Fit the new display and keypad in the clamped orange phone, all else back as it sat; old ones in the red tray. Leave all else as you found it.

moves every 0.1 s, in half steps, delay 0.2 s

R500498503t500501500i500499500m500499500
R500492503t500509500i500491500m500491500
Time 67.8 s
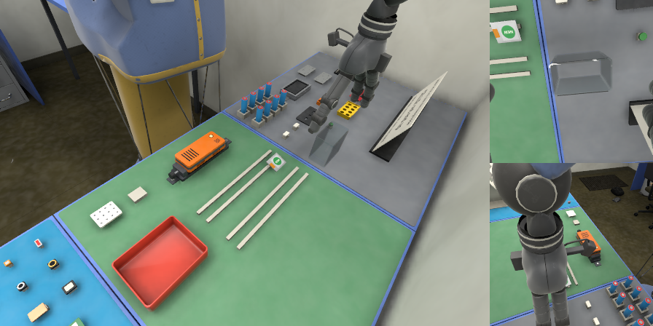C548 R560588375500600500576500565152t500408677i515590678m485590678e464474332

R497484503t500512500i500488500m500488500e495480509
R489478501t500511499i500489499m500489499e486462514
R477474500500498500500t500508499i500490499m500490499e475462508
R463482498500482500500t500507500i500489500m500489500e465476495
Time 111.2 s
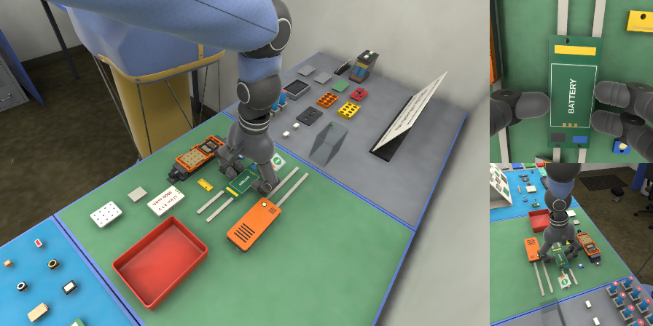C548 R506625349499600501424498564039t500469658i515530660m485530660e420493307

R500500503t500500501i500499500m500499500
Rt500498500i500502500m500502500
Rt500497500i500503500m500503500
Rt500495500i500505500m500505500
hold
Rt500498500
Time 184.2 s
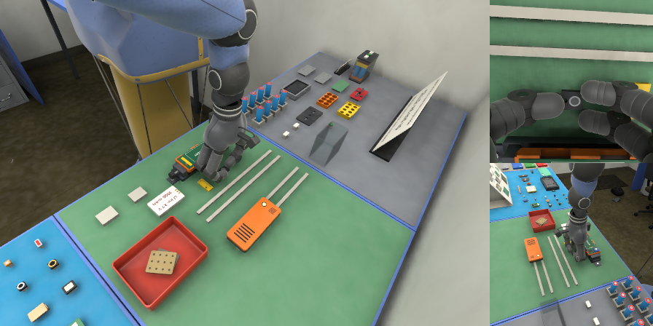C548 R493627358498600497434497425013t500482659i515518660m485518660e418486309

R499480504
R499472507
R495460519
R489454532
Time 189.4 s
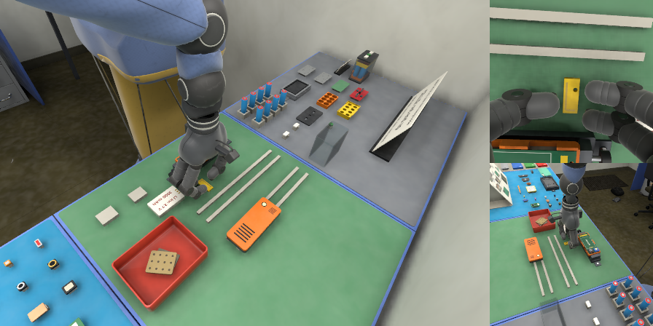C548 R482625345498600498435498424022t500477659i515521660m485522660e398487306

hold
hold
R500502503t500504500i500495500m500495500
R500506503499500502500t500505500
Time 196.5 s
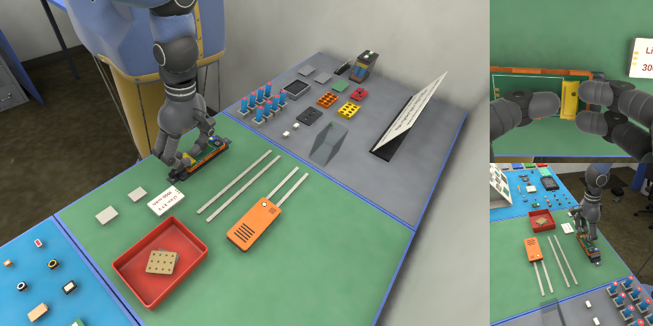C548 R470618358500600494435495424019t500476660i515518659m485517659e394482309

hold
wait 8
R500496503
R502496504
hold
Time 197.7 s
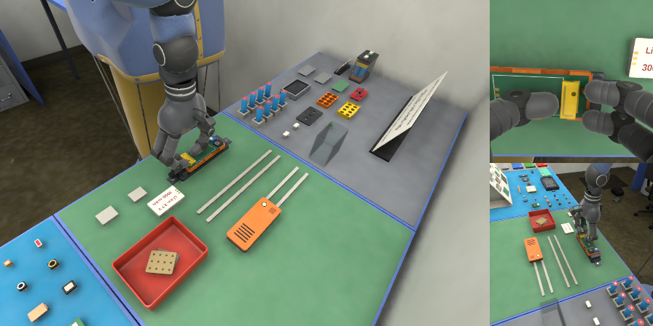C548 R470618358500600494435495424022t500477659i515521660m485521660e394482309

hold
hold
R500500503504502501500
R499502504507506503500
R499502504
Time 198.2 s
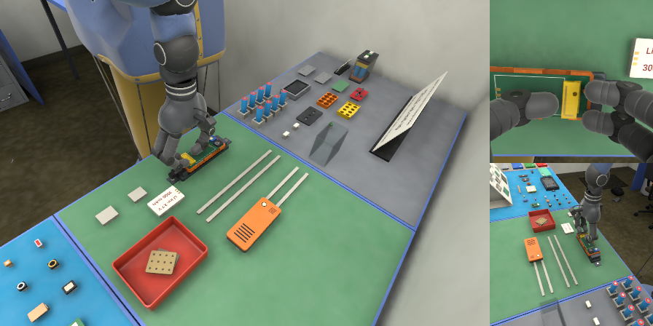C548 R471618359499600494435495424022t500477659i515521660m485521660e393482308

hold
hold
hold
Rt500505500i500496500m500496500
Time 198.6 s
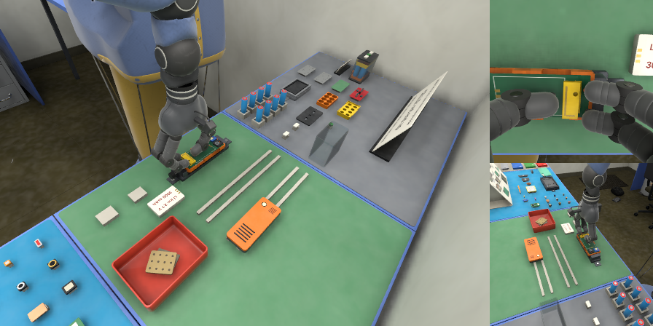C548 R470619359498600497433497426022t500477659i515521660m485521660e393483308

Rt500506500m500495500
Ri500495500
Rt500504500i500495500m500495500
Rt500503500i500496500m500495500
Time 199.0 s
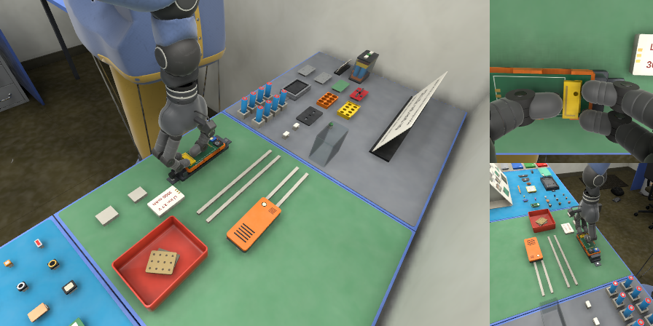C548 R470619359498600497433497426012t500482659i515517660m485517660e393483308

Rt500503500i500495500m500495500
Rt500499499i500500501m500500499
Rt500503497i500497498m500497498
Rt500508494i500494496m500494496
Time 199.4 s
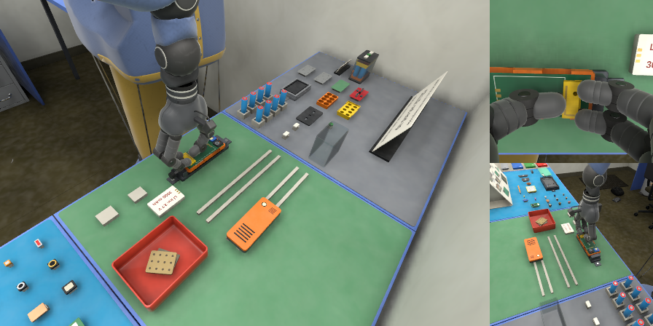C548 R470619359498600497433497426009t500483659i515514661m485514660e393483308

Rt500511493i500491494m500491495
Ri500491495
Rt500512493i500490495m500490495
hold
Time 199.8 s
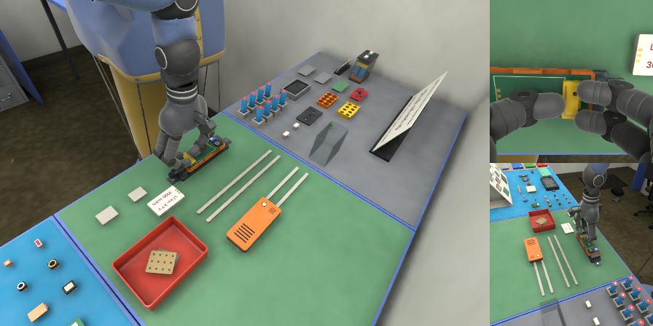C548 R470619359498600497433497426009t500483658i515514660m485514660e393483308

R500494503
R499488502
R495484496503498500500
R493484492503496500500
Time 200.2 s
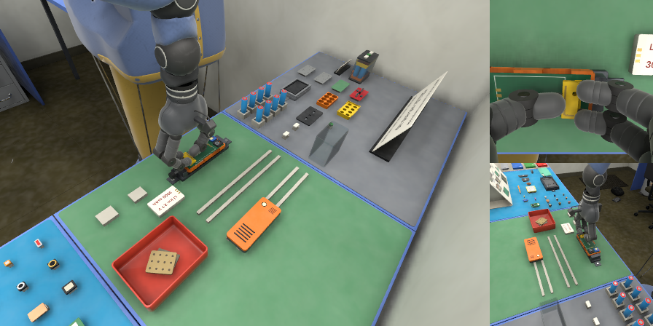C548 R470618359498600497433497426008t500483659i515514660m485514660e392483308

R493492492500496500500
R497502495
R500504500500498500500
R500502503
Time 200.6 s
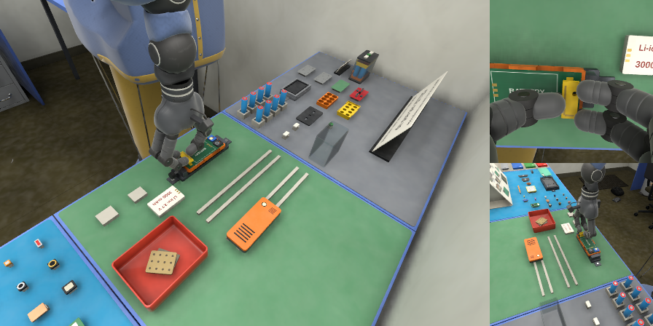C548 R469617357498600498435498424009t500483659i515514660m485514660e388483308

hold
hold
hold
R500500500503500497500
R498502499504502495500
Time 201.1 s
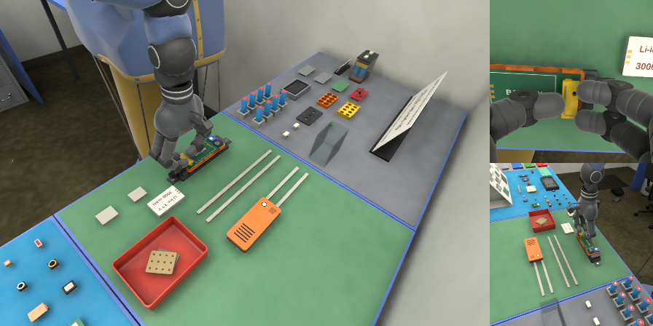C548 R469617357498600499435498424009t500483659i515514660m485514660e388483308

R497504500
R499504502500500497500
R500506503
R500506503
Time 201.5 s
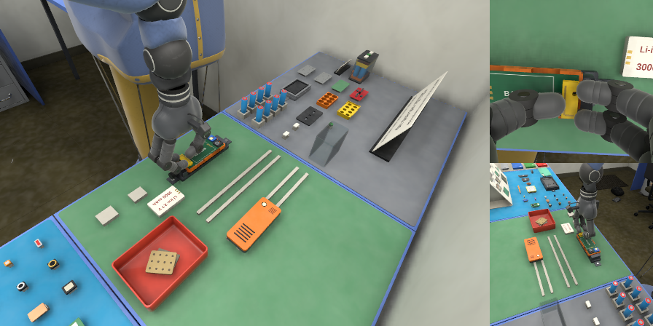C548 R469618356501600500435501424008t500483659i515514660m485514660e384486307

R500510503
R500514503
R500518503e504514495
R500520503e504512495
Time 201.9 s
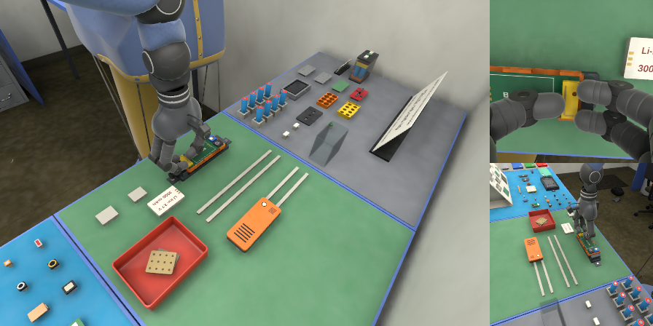C548 R469619356502600500435501424009t500483658i515514660m485514659e384487307

R499520502e504516495
R500498503e491502498
Re491504498
R500500503
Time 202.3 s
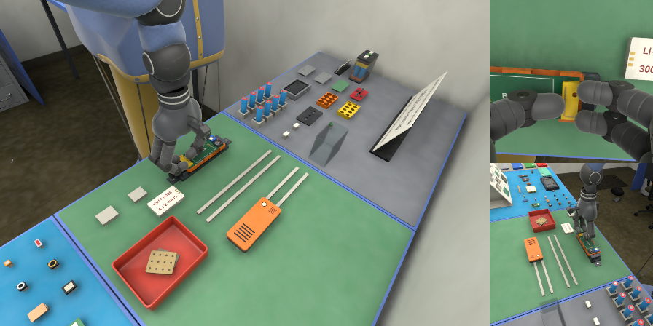C548 R469619356502600500435501424009t500482658i515514659m485514659e384486307

hold
hold
hold
Rt500511494i500491496m500491496
R500498503t500505497i500496498m500496498
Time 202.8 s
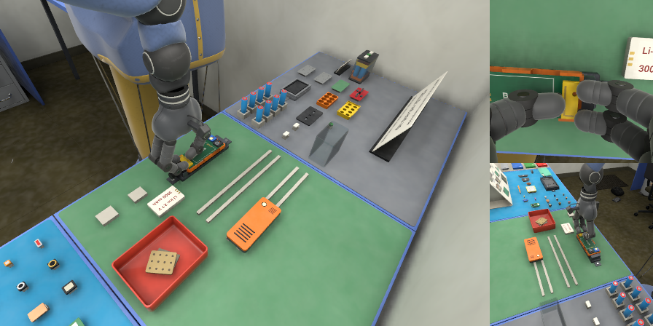C548 R469619356502600500435501424009t500482658i515514660m485514659e384486307

Rt500499500i500501500m500501500
Rt500498500i500502500m500502500
Rt500497500i500504500m500504500
Rt500495500i500505500m500505500
R500490503t500488500i500513500m500513500
R499482502t500485500i500517500m500517500
R497472495
R496470486502502501500m500508500
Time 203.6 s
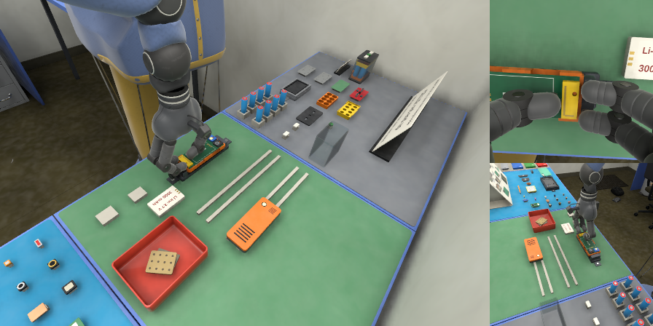C548 R469617356502600500435501424032t500471658i515526660m485526659e383485308

R497478485502520501500
R496490489500538500500t500499501m500501501e482498503
R496496486499546502500
R495498483499550502500
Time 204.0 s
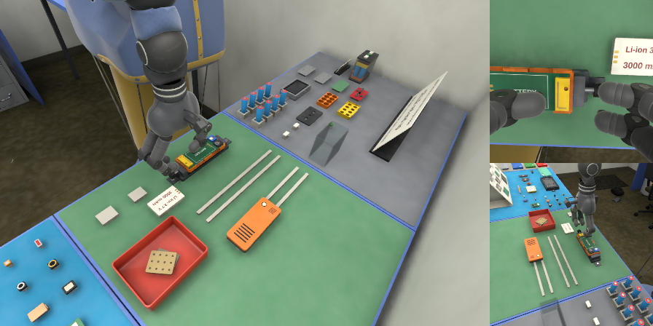C548 R468613353501600501424502435047t500464658i515534660m485534660e378484309

R495500481500552500500
R493500477502552501500
R490500474500552503500e477510500
R492500475499552502500e479508501
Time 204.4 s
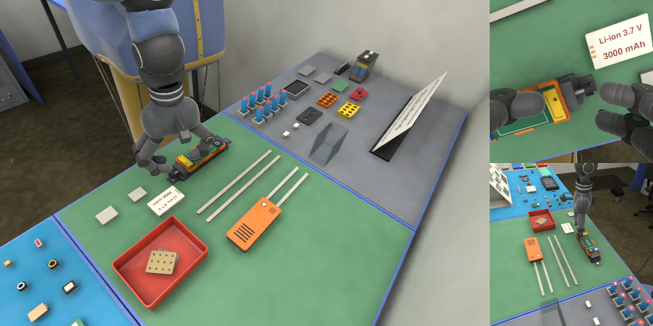C548 R466613348501600501405501468047t500464659i515534660m485534660e374486309

R493500477500552500500e479514501
R493502477500550500500e476514498
R493502474499550502500e478514498
R493502474499552502500e480514499
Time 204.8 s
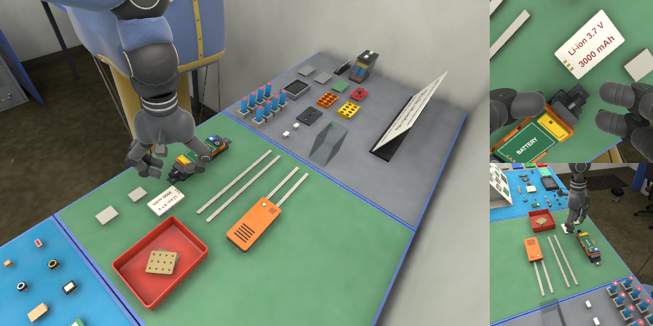C548 R465614343500600501400500503047t500464659i515534660m485534660e370487309

R493500477499552502500e478514498
R492500478500550500500e482514501
R494500485500548500500
R496502489499542502500
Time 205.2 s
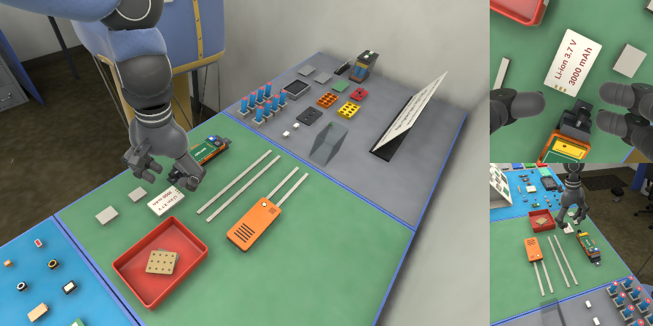C548 R463615337499600501409499541047t500464659i515534660m485534660e367490309

R497510487499528502500
R497516487500514500500
R496516492
R498514499
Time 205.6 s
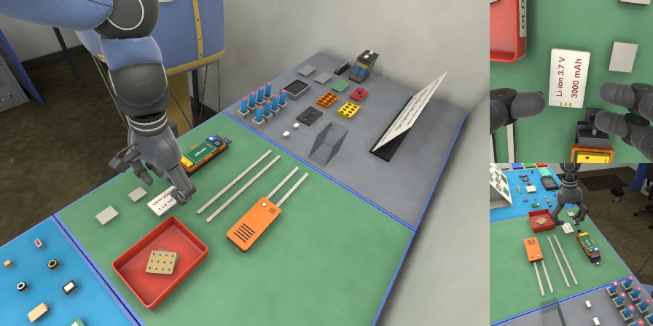C548 R462617333499600501423498564047t500464659i515534660m485534660e365492308

R502508501
hold
hold
hold
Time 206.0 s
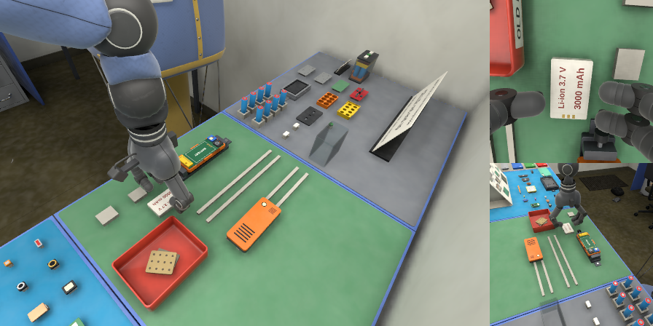C548 R462620332499600502424498565047t500464659i515534660m485534660e365494308

R497510503499502502500
R499524502
R500524503e507512495
R500516503
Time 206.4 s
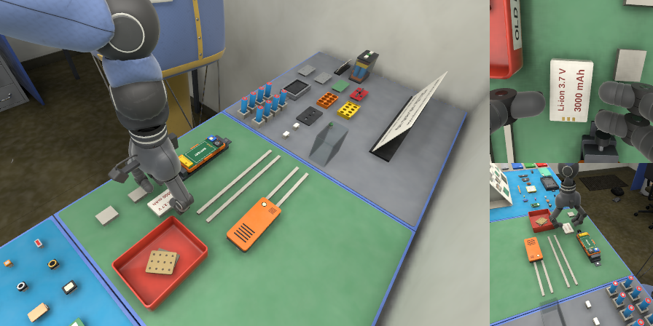C548 R462624332498600501424498565047t500464659i515534660m485534660e367495307

R500506503
R500500503
hold
hold
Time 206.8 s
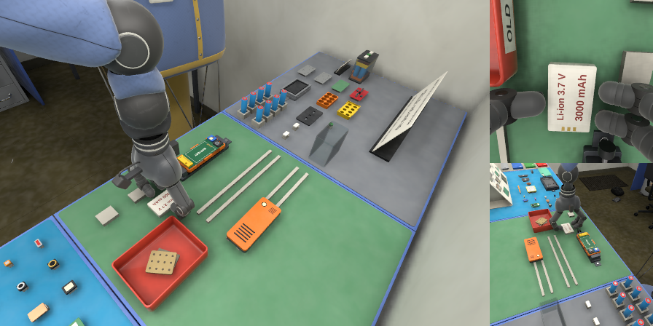C548 R461625332499600501424498565047t500464659i515534660m485534660e368496307

Rt500508500i500495501m500495500
Rt500510500
Rt500507499i500495500m500495500
Rt500504500i500495500m500495500
Rt500500499i500498499m500498499
Rt500501498i500497499m500498499
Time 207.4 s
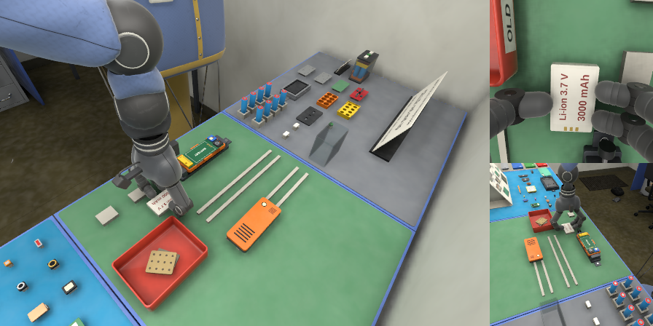C548 R461625332499600501424498565036t500471660i515529661m485530661e368496307

Rt500503498m500497499
Rt500503498m500498499
R500496503t500504498i500497499
R500494503m500497499
R500492503t500505498i500496499
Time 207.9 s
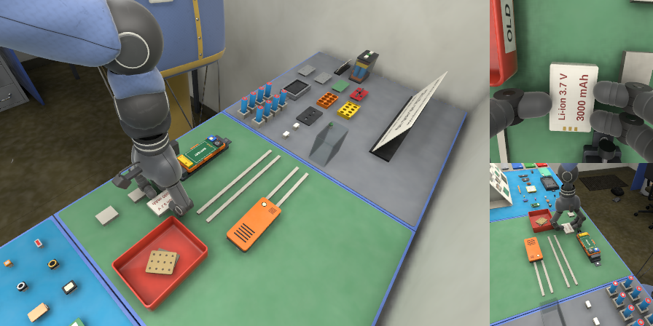C548 R461625332498600501424498565036t500471659i515529660m485529660e368496307

R500488503m500496499
R500482503
R500476503t500506497i500495498m500495498
R502462507
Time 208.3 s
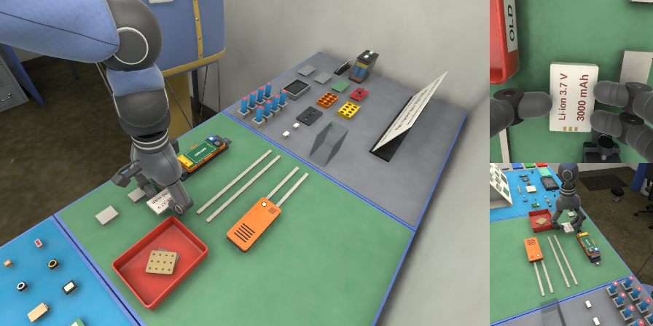C548 R462623332499600501424498565036t500471659i515529660m485529660e367495307

R504444514t500507497i500494498m500494498e491472511
R514436534502500501500e506462512
R527436563t500508496i500493497m500493497e531458509
R538454587e556462504
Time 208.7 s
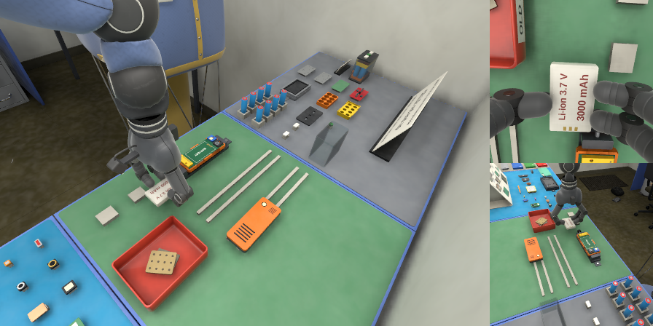C548 R463613336499600501424498565036t500471659i515529660m485529660e367489309

R545482600e581470498
R544504602e591484496
R540512594e592492497
R531518574e571500495
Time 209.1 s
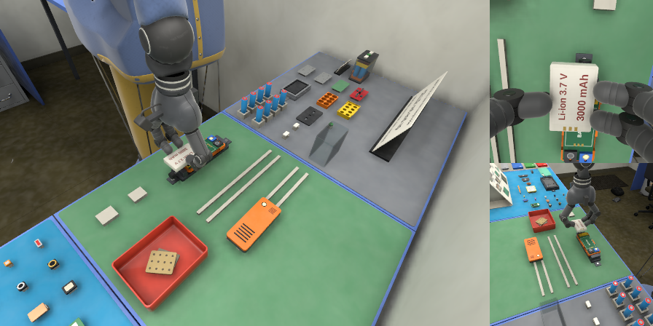C548 R473608358498600501424498565036t500471659i515529660m485529660e385480310

R519524546e545512492
R510526523e519520489
R502522510
R500512503501500498500
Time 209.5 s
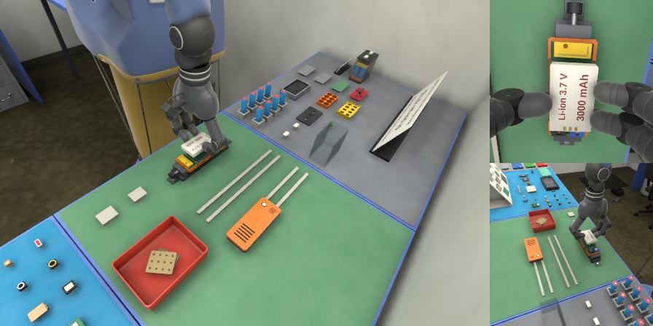C548 R477613366498600501424497565036t500471659i515529660m485529660e399481309

hold
hold
hold
R502498501
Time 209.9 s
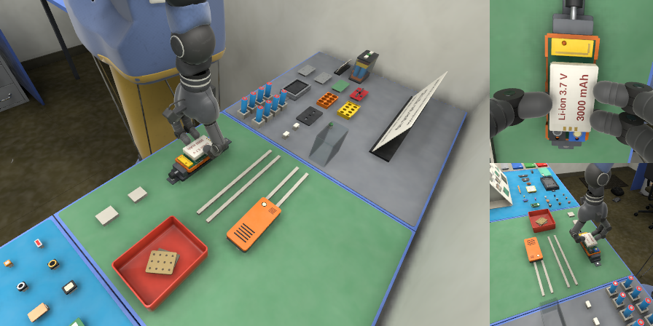C548 R477615366498600502424497565036t500471659i515529660m485529660e399483308

R504502501
R503504503
R500504503
R500504503
R500504503
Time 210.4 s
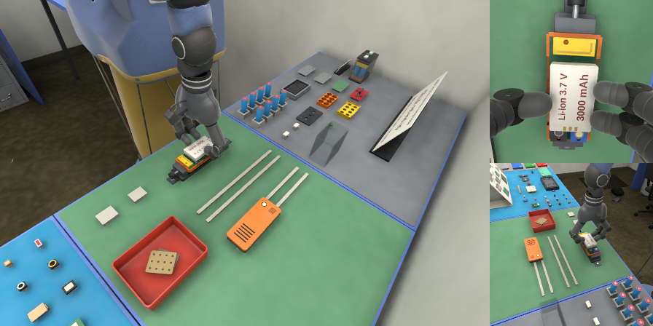C548 R477616366498600502424497565036t500471659i515529660m485529660e400483308

R502504501
hold
hold
hold
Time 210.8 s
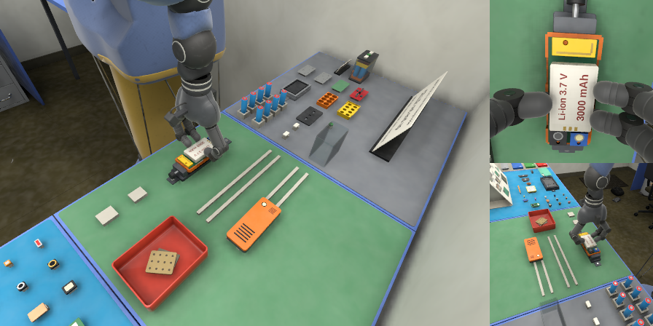C548 R477617366498600502424497565036t500471659i515529660m485529660e400484308

hold
R500498503t500505498i500496499m500496499
R500496503t500499500i500499500m500499500
Rt500498500i500502500m500502500
Rt500497500i500503500m500503500
Rt500494500i500506501m500506501
R499496502t500493502i500507503m500507503
R499490502m500505503
R502482501
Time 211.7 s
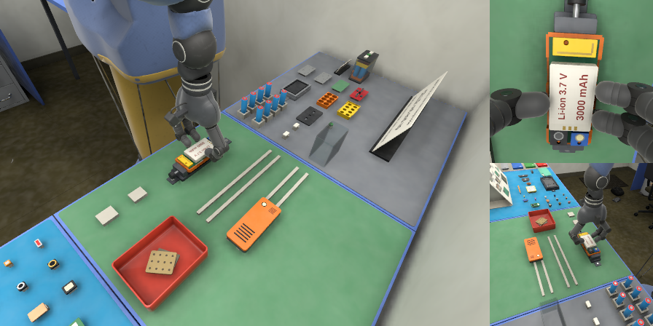C548 R477617366498600502424497565046t500465659i515534661m485534661e400484308

R508472493i500501501
R519468479
R538480453e493494502
R556496430500498500500t500500501e507504498
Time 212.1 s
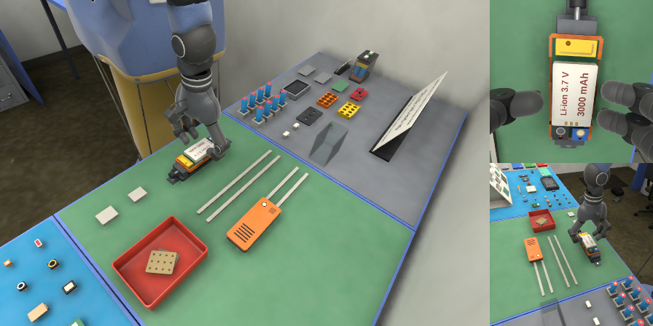C548 R479612364499600502424498565052t500462661i515537663m485537663e398482309

R570504413e517512495
R574508405e527518496
R572510404e531516497
R573508407t500499500e535512498
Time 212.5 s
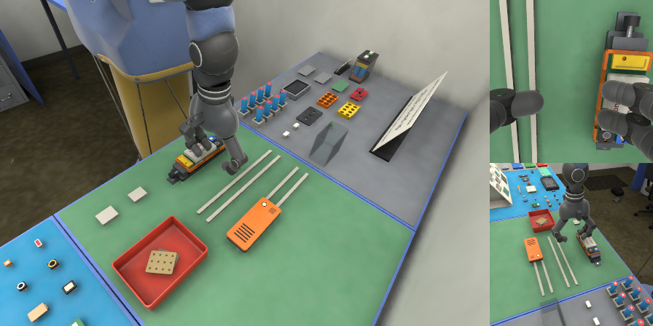C548 R493613345498600503424496565052t500462662i515537663m485537663e402483308

R569506412
R564508418
R548516441
R528522466
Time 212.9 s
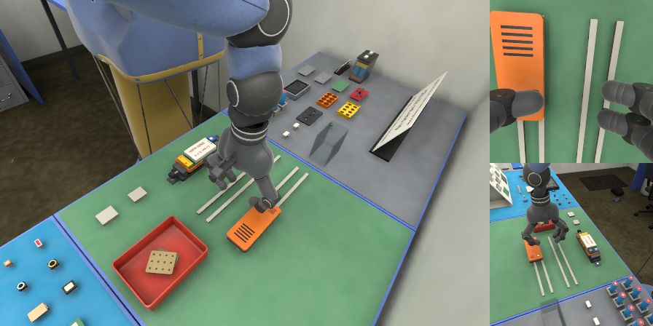C548 R508615324498600503424496565053t500462662i515537663m485537663e411486308

R513522487
R504516498
hold
R500500503
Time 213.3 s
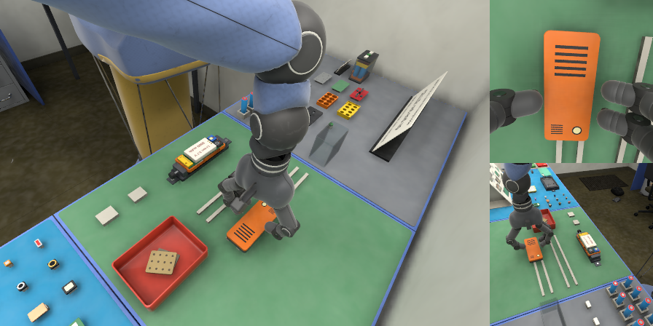C548 R512620319498600502424497565053t500461662i515537663m485537663e414489307

hold
hold
R499504502
R499510502497498500500
R500510503e510504500
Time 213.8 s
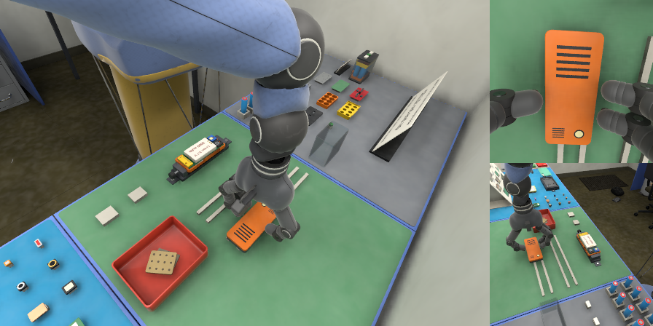C548 R512621319499600502424498565053t500461662i515537663m485537663e414490307

R500506503500500500500
hold
hold
hold
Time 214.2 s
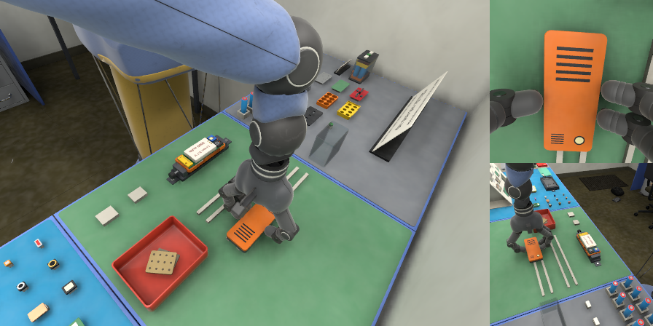C548 R511623319498600501423498564053t500461662i515537663m485537663e415490307

Rt500506497i500495497m500495497
hold
hold
Rt500499501i500501500m500501500
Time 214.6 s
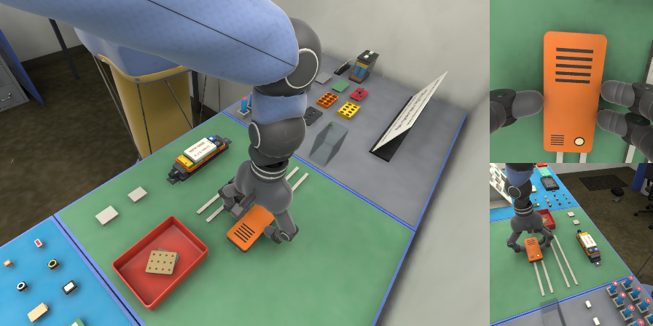C548 R511623319499600501423498564047t500465660i515534661m485534661e415490307

R500498503t500500501i500499500m500499500
hold
Rt500502499i500498499m500499499
hold
Rt500502498i500498498m500498498
Rt500503498i500498499m500498499
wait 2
R500496503
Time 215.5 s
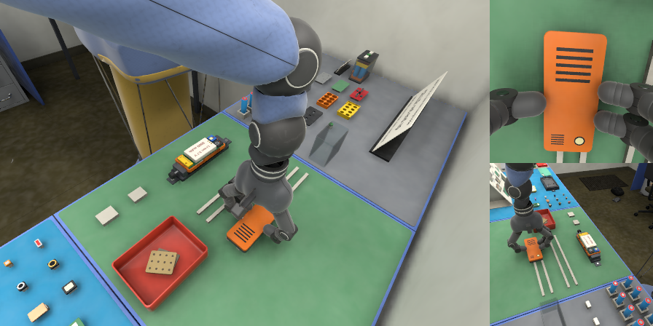C548 R511623319498600501423498564045t500465659i515533660m485533660e415490307

R500494503
R500492503
R500488503
R498480506i500497499m500497499
R494470511t500504498m500496499
R480466528i500496499
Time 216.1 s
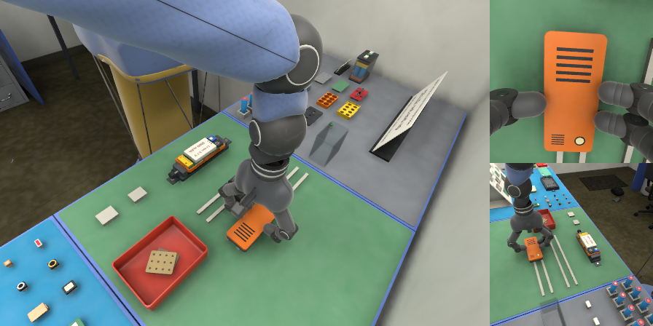C548 R511621319499600501423498564045t500465659i515533660m485533660e414489307

R460468555t500505498e469482503
R443472580m500495498e461478504
R432474597t500506498i500495498
R426476605
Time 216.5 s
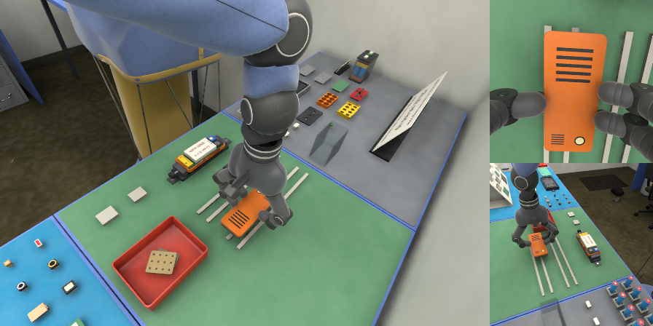C548 R505615328499600501424498564045t500465659i515533660m485533660e407484308

R423478605e463490504
R424478603e471486507
R428478602503500503500e474484507
R439488585e485492506
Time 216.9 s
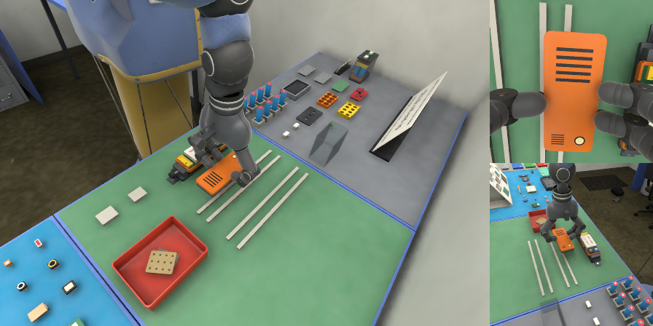C548 R489610350499600500424499564045t500465659i515533660m485533660e399480309

R459506560
R477518535
R490522515
R498514506
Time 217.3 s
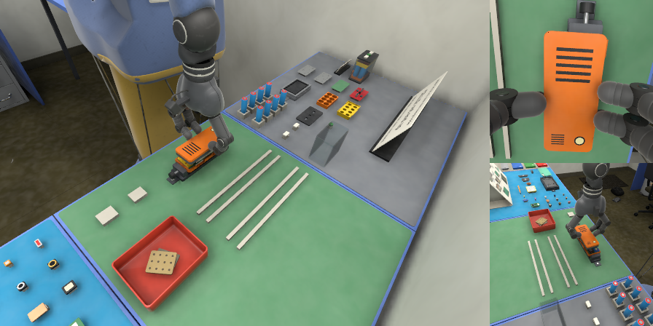C548 R478609366499600501424498564045t500465659i515533660m485533660e398479310

R500504503
hold
hold
R500498503500502497500
